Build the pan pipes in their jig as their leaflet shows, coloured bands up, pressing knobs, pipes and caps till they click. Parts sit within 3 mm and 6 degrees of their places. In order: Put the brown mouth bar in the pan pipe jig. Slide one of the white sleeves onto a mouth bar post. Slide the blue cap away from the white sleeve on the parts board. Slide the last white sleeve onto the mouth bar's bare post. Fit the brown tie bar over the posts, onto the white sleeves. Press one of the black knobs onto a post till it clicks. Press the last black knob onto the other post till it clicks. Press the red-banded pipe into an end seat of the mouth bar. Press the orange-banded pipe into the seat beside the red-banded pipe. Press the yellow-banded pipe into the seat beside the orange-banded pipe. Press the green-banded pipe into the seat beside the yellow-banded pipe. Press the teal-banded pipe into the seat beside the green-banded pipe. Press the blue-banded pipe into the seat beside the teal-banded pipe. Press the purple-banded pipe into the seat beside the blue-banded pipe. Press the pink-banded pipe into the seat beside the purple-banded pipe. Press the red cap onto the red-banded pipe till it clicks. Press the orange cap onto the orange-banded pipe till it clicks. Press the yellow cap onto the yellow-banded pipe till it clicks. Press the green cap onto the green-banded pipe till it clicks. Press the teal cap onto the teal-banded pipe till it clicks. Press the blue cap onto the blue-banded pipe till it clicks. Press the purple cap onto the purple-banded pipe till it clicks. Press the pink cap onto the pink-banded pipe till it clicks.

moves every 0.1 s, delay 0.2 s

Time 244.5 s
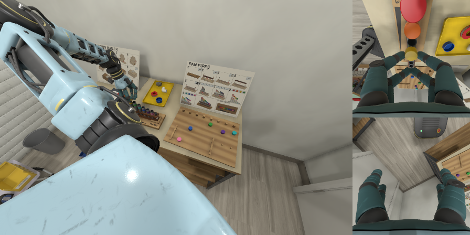C553 R601564226500600500439500579112t519434631i519566631m481566631r481434631e584513151 L436619375525597492533500594020t519518631i519482631m481493627r481507627e419520318 E552553

L497500500
L492502502
L488504504
L490506503
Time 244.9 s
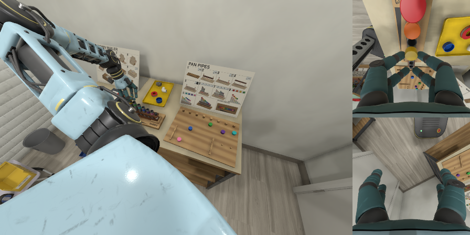C553 R601564226500600500439500579112t519434631i519566631m481566631r481434631e584513151 L435619376524597492533500594021t519518631i519481631m481489629r481511629e419521318 E552553

L495508501
L498509499
L499508499
L500508499
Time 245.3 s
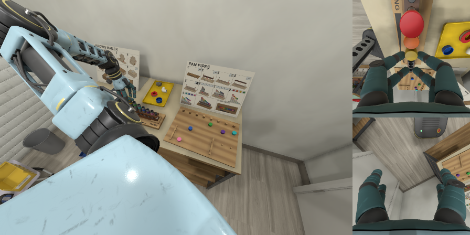C553 R601564226500600500439500579112t519434631i519566631m481566631r481434631e584513151 L432621377524597491533500594021t519518631i519481631m481488629r481511629e419523320 E552553

L500507499
hold
hold
hold
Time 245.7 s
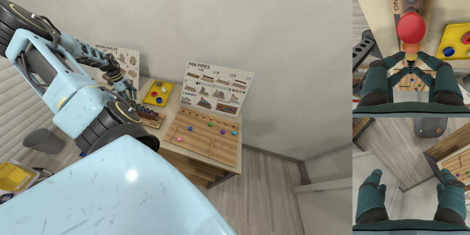C553 R601564226500600500439500579112t519434631i519566631m481566631r481434631e584513151 L432624377524597491533500594021t519518631i519481631m481488629r481511629e419525321 E552553

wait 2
Lt500498499i500503499
L500500499t500501500i500499500
Lt500503500i500497500m500497500r500503500
Lt500505500i500495500m500495500r500505500
Lt500506500i500494500m500491501r500510501
Lt500503500i500497500m500491501r500509501
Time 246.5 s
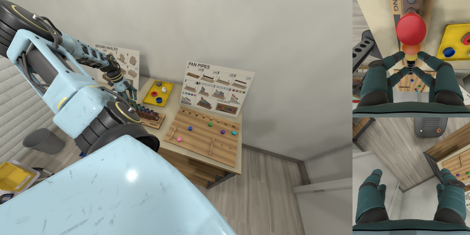C553 R601564226500600500439500579112t519434631i519566631m481566631r481434631e584513151 L432625377524597492533500594025t519520631i519479631m481487629r481512629e419525321 E552553

Lr500508502
Lm500495501r500505501
L500499498500498500500
L499499499500494500500
